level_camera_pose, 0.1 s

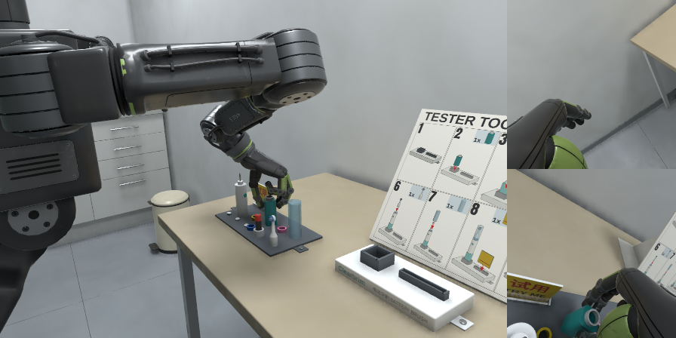R 24 317 808, 1 100 0, 99 -1 13, 26, tips 15 25 125, 24 65 126, 6 66 125, -10 40 66, -22 39 60. L -350 128 1188, 0 100 0, -85 0 -53, 96, tips 15 12 123, 21 -106 124, 4 -106 125, -13 -107 122, -28 -104 102. Base. Camera 379, -1 28 96, 100 5 0
R506579452501600500599499513026t500500500i500500500m500500500r500500500l500500500 L412532547500600500415500447096t500500500i500500500m500500500r500500500l500500500 B500500500

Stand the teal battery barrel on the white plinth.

R506579452501600500599499513010t502513496i499496498m500497498r500500498l501500498
